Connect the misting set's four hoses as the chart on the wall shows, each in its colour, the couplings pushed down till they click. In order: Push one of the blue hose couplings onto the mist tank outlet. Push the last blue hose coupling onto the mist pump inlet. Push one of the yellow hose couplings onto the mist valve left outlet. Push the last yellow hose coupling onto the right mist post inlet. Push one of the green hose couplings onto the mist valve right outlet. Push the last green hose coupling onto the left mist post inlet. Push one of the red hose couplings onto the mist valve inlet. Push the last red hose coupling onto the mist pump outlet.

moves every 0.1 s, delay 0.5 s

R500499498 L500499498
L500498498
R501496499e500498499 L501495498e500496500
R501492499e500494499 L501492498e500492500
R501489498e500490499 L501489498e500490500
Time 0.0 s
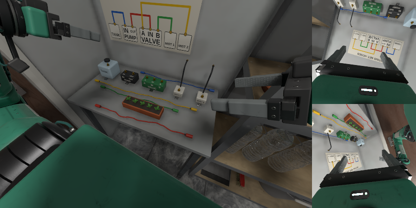C549 R537539297437554555428486432110e642569260 L449529347554545571418511556110e366580317 E529549

R500486498e500488499 L500486499e500487500
R500482499e500484500 L500481499e500482500
R500479499e500481500 L500478498e500479500
R501476498e500478500 L501475498e499476500
R501473498e500475501 L501473498e499473500
R500472498e500474501 L500472498e498472500
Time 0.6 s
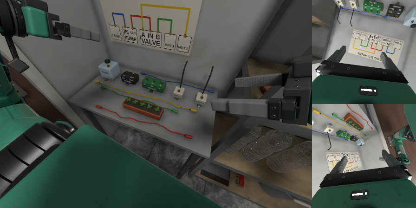C549 R537539297437554555428486432110e642569260 L449529347554545571418511556110e366579317 E529549

R500475498e500477501 L500475498e499475500
R500480498e500482500 L500480498e500481500
R501481498e500483500 L501480499e500481500
R501481498e500483499 L501480499e500481500
R500481498e500483499 L501480498e500482500
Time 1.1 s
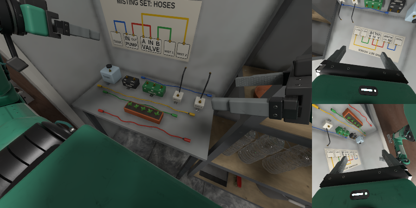C549 R537538297437554555428486432110e642568261 L449528347554545571418511556110e365578317 E529549

R500478498e500480500 L500478498e500479500
R500479499e500481499 L500479498e500480500
R501479499e500481499 L500479498e500480500
R501479498e500481499 L501478498e500480500
R501477498e500479500 L501477498e500478500
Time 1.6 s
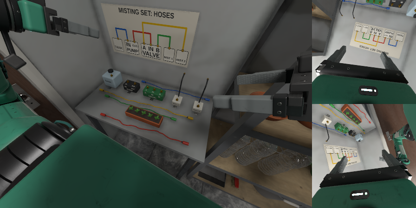C549 R537537297437555555428486432110e642567261 L449527347554545571418511556110e365577317 E529549

R500478498e500479500 L500477498e500478500
R500479498e500481500 L500479498e500480500
R500479498e500481499 L500479498e500479499
R501478498e500480499 L501477498e500478499
R501475498e500477500 L501475498e500476500
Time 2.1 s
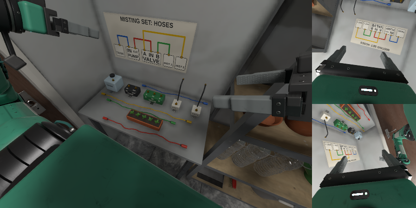C549 R537537297437554555428486432110e642568261 L449528347554545571418511556110e365577317 E529549

R501476498e500478499 L501476498e500477500
R500477498e500479499 L500477498e500478500
R500477498e500478500 L500476498e500477500
R500478498e500479500 L500477498e500478500
R500477498e500479500 L501477498e499477500
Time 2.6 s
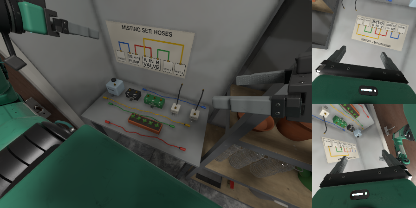C549 R537537297437554555428486432110e642568261 L449528346554545571418511556110e365578317 E529549

R501479498e500481500 L501478498e500479500
R501478498e500481499 L501478498e500479500
R501477498e500479499 L500477498e500479499
R500476498e500478499 L500476498e500477499
R500476498e500478500 L500476498e500477500
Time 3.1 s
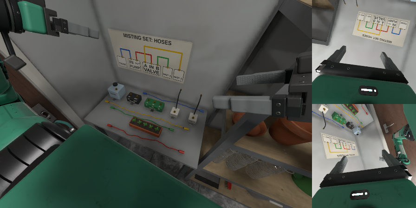C549 R537537297437554555428486432110e642567261 L449528346554545571418511556110e365577317 E529549

R500476498e500478500 L501476498e500476500
R501477498e500479499 L501477498e500477500
R501478498e500479499 L501476498e500477500
R501477498e500479499 L500476498e500477500
R500477498e500479500 L500476498e500477500
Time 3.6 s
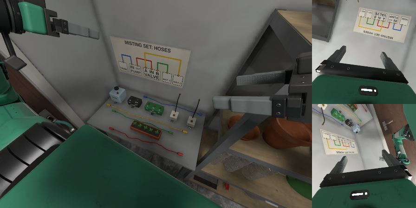C549 R537537297437554555428486432110e641568261 L449528346554545571418511556110e365578317 E529549

R500478498e500480500 L500478498e500479500
R500479498e500481499 L501479498e500480500
R501482498e501484498 L501482498e501484499
R501486498e501488497 L501486497e501488499
R501490498e501492498 L501490497e500492499
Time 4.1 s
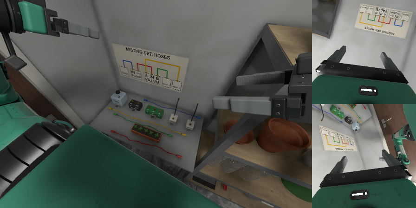C549 R537537297437554555428486432110e642568261 L449528347554545571418511556110e365578317 E529549

R501494498 L500493498
hold
R500498499
L501498498
hold
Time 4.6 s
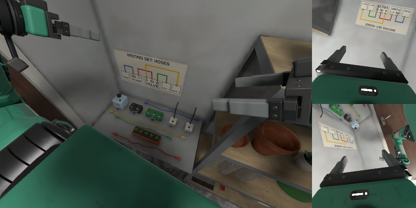C549 R537539297437554555428486432110e642569260 L449529347554545571418511556110e366580317 E529549

hold
hold
hold
Le496497494
Le494496491
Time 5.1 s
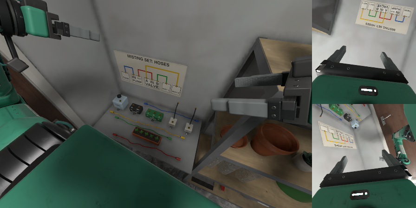C549 R537539297437554555428486432110e642569260 L449529347554545571418511556110e366579317 E529549

R500500497 L501500498
R499504496501496501500 L507503500498501499500
R498510496501492503500 L515508504496503497500
R497520495501485507500 L528516510491506495500
R495529493502480510500 L538523514487509492500
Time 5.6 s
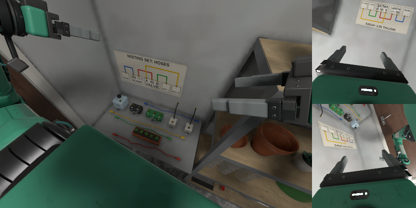C549 R537539297437554555428486432110e642569260 L449529347554545571418511556110e365579316 E529549

R494535490503478515500 L543528516484510491500
R495536487503479518500 L543530515483511489500
R497535485502483522500e476576446 L541530514483511488500
R499533485502487524500e470570440 L538529512485511487500
R501533485500492526500e467562432 L536529512486511484500
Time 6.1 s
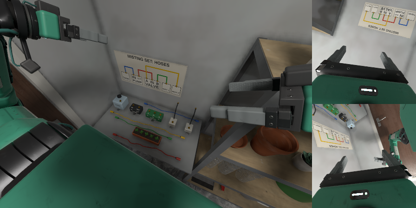C549 R536544296428551548438483424110e641580257 L455533349559547565421518559110e364579314 E529549

R504531486498496527500e463552430 L535529512487510482500e499500498
R507530487495499528500 L533530513488508480500
R510528487492502528500 L532530513490505478500
R512526488489504527500 L528530513492501476500
R514524489488504526500 L525531513494498474500
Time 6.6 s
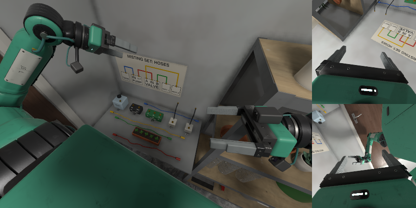C549 R534562291404520521474472407110e630619233 L477549358579549537440549563110e363578313 E529549

R515523491486505526500 L522531512496494474500
R516522493484505525500 L521532510496491475500e532576481
R518521494483505524500 L518532508495487476500e536574472
R519519495482505523500 L514532507495485478500e542573462
R519520497481505523500 L511533506494482480500e545566456
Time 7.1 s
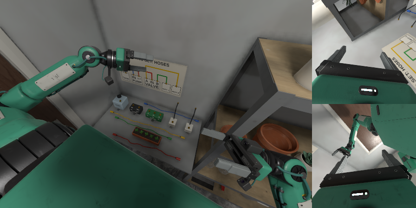C549 R538578285406473522492454412110e608641195 L494565366596521518472578556110e364583313 E529549

R519520498481505523500 L509535505492480482500e547558452
R519519500481504523500 L507535503490480484500e543545454
R519520501481504523500 L505536501488480486500e540535456
R519521502481505523500 L503538500486480487500e532523464
R517521503481505522500 L502537498484481488500e526516471
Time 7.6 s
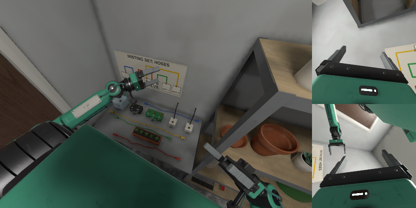C549 R547590282428445543511431429110e586643169 L504582373592480534501588548110e382621301 E529549

R517522504481505522500 L501538496482483489500
R517523504481505522500 L501539495480485490500
R517526504481506523500 L501539493478486490500
R516527505481506523500 L502538490477488490500
R515528505481507522500 L502537489476490489500
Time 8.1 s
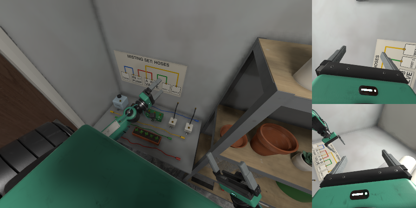C549 R558601283458441568538420454110e570638153 L507602376565467569513594533110e404644278 E529549

R514529505480507521500 L501537488475492489500e517504483
R512531504480508521500 L501536486475494488500e512502487
R511531503480508521500 L501534485475495488500
R509533503480509520500 L502532484475496488500
R507535502479509519500 L502531483475498487500
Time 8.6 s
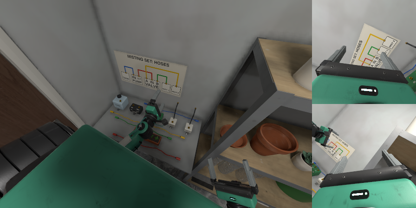C549 R567614286487457589567429476110e561633145 L508622373538487592527596502110e418650264 E529549

R505536500479509519500 L502530482475499487500
R503537499478509519500 L502529481474499487500
R500537498477509518500 L502527480474499488500
R497537497477508517500 L501526480475500488500
R494537496476507517500 L501525478474500488500
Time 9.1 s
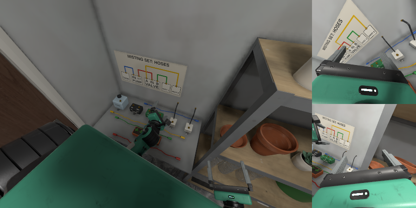C549 R573631288511492599587453487110e554631142 L509641366528523593549580466110e425651256 E529549

R491537495476507517500 L501524477474501489500
R488532494477505516500 L500521478476501491500
R486528494479503514500 L499519480478501493500
R488519495484501510500 L499514484483500495500
R492512497490501506500 L500508490489500497500
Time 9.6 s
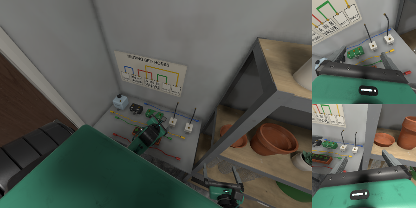C549 R574651288522536591597479485110e547634147 L510657356537554576565544438110e424651254 E529549

R496506497495500503500 L500503494
L500500497498501500500
hold
L500499500500500500500
R500499500
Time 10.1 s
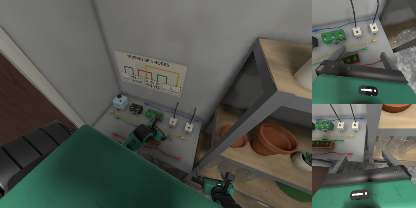C549 R569667285514571569598498482110e542640157 L510667346547573549569505427110e421650255 E529549

B502503501
B507511502
B514520504
B520529506
B526537508
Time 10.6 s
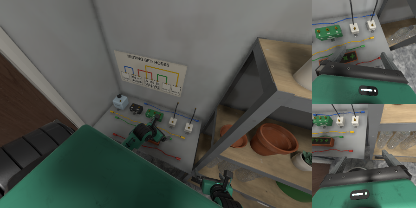C549 R568668285512575565598500482110e542641159 L510668345548575545568500427110e421650256 E529549

B530544510
B534550511
B536554512
B538556512
B538556513
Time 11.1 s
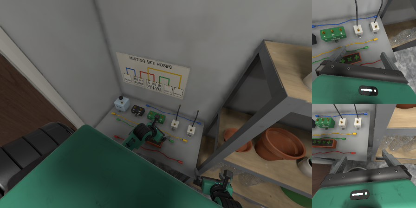C548 R567668286512574566598500482110e541641161 L510668346548575546568501427110e420650257 E529549

B539557513
B537554512
B534550510
B530545509
B526538509
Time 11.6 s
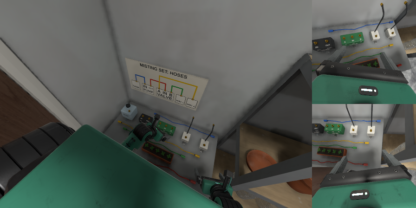C549 R568668285512575565598500482110e542641159 L510668345548575545568500427110e421650255 E529549

B520530507
B515522505
B508512502
hold
hold
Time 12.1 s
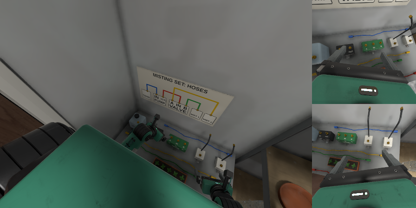C549 R568668284512575565598499482110e542641158 L510669344548575545568500427110e421650254 E529549

hold
hold
hold
hold
hold
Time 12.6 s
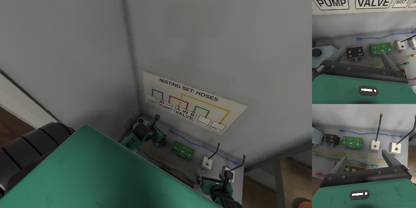C549 R568668284512575565598499482110e543641157 L511669344549575545568500427110e422650254 E529549

hold
E499500
E483500
E455500
E423500
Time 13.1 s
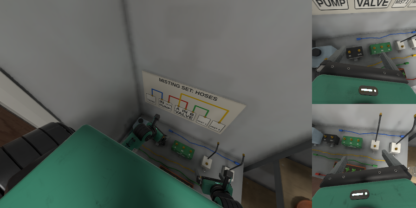C549 R568668285512575565598500482110e542641159 L510668345548575545568500427110e421650255 E529549

E403500
E404500
E427500
hold
hold
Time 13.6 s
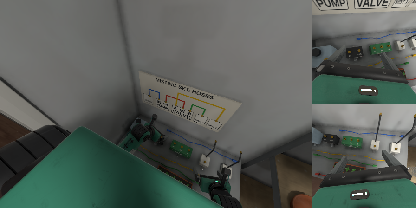C549 R565668289508575566599500488110e546641162 L504668345546575548572500431110e420650251 E526549

hold
hold
hold
hold
hold
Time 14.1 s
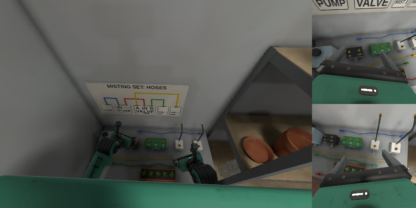C549 R536668310480575564595500530110e572641187 L457668336521575563595500467110e420650215 E501549

R502501500499498496460 L502502501498503504460
R505503501498495491460 L504505503496506509460
R509506503495491485460 L508510507494510515460
R513509505493488481466 L512515510491514520462
R515511507492486479500 L513518513490516522500
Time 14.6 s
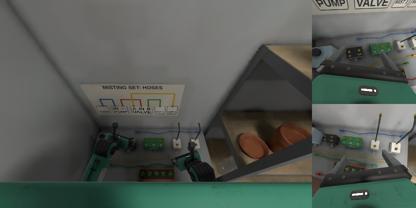C549 R534668311479575563595500532110e573641188 L455668335520575563595500469110e420650214 E500549

R516513507491486477500 L512519516489517522500
R516512507491486477500 L510518517488517522500
R515512506490486478500 L508517518488517522500
R515512506490486479500 L505517519488517521500
R515512506489485479500 L503517520488517520500
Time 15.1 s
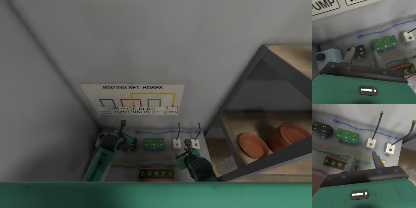C548 R538671312487581557589484543046e577645197 L458673338513583554589515456046e419652225 E500549

R514511506488485480500 L501515522488518520500
R514511507488485481500 L500515522488518519500
R514512507488484481500 L499515522488519519500
R514511507488484481500 L499516521488519519500
R513511506487483481500 L498518520489519518500
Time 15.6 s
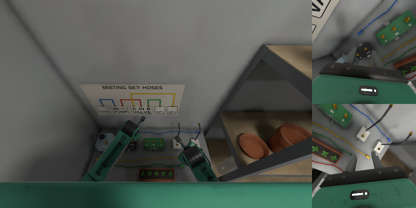C549 R546677316510591541563462568046e585650215 L463683348490594534560533427046e419652253 E500549

R513512507487482482500 L497520518489520518500
R512512507487481483500 L495522515489521518500
R511512506487481483500 L494524512489520517500
R509514504487481484500 L492525508490519516500
R507514503487481485500 L492524504491517514500
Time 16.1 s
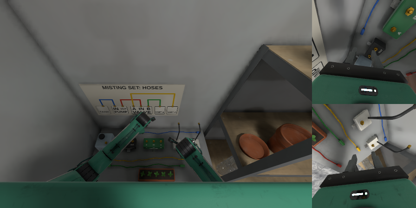C549 R553684320533590528526463589046e592651233 L463692359465592520521528406046e423646276 E500549

R504512502490484487500 L494522501494512509500
R502511500493487490500 L495519500498506504500
R500508499496493495500 L496512500500502501500
R500504499 L498507499
R499501499 L499503499
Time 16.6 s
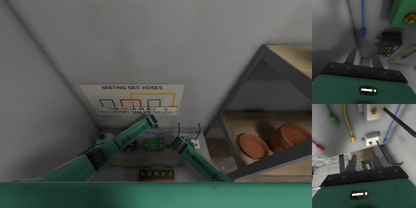C549 R559691323552582521484485598046e597649247 L460705367444581518479508402046e430640289 E500549

R499500499500500500500
hold
hold
R500499499
hold
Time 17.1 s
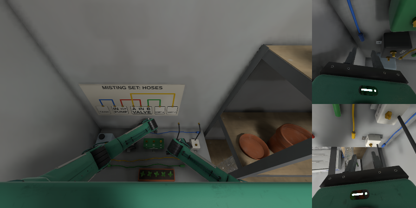C549 R561696324560577522465500594046e599647252 L458713368439576521468500405046e433639291 E500549

R500499498
L499498498
R499498498
hold
hold
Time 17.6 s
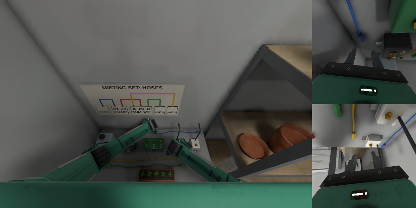C549 R561696324560577522465500594046e598647252 L458714368439577521468500405046e434639291 E500549

hold
L500507502500500500513
L500515504
L500519504
L500521503
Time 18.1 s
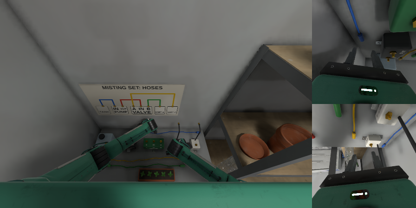C549 R561696324560577522465500594046e599647252 L458713367439577521468500405046e433639291 E500549

L500520501
R500499499 L500517500
L499513499
L499509499
L499504499
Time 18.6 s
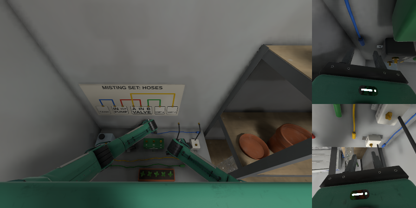C549 R561696324560577522465500594046e599647252 L458719369439577520468500405059e437638292 E500549

hold
L499503499499500500500
hold
hold
L499503499499500500460
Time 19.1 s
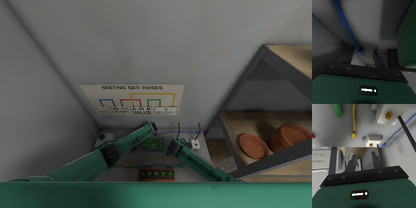C549 R561696324560577522465500594046e598647252 L458727370439576521468500405059e444637294 E500549

L499503499499500500460
L498503498499500499460
L497503496499500499473
hold
hold
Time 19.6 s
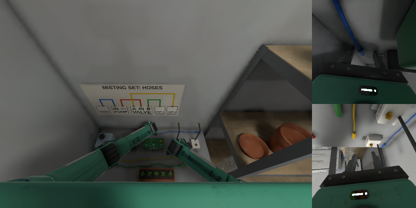C549 R561696324560577522465500594046e598648253 L458727370439576521468501405059e445637294 E500549

hold
R497499500 L497501495
R494498502501500502500 L497499495
R489497504502499504500 L497495496
R485495506503499505500 L498489497499499500500
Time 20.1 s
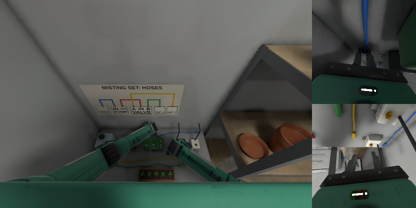C549 R561696324560577522465500594046e598647252 L458727370439576522468501405015e445637294 E500549

R481494510504499505500 L499483497
R479494512504500505500 L499481497
R478494514503500505500 L499480497
R478493516503500505500 L499479497500499500500
R479493517503499504500 L498479496501497498500
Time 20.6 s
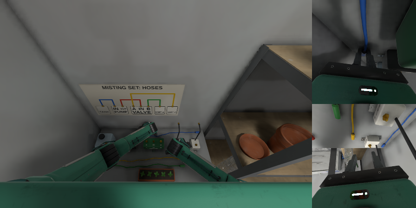C549 R559695325558578523465498594046e598648252 L458727369439577521468500405015e444637293 E500549

R481494516503499504500 L497480495502493495500
R481494517 L496482493504486490500
R481493518502500502500 L494484492506480487500
R482493518 L491487491507477485500
R483494518 L490488491508475484500
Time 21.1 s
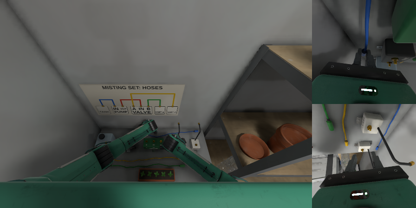C549 R548693332550582529465489593046e591649257 L458717368439577520469500405015e436639291 E500549

R484496519501500500500 L488489490510475485500
R484498519501500499500 L487491490511475486500
R487501520500500498500 L486493491512475486500
R490505520499500497500 L486494492513476486500
R495510520499500496500 L486495492514477486500
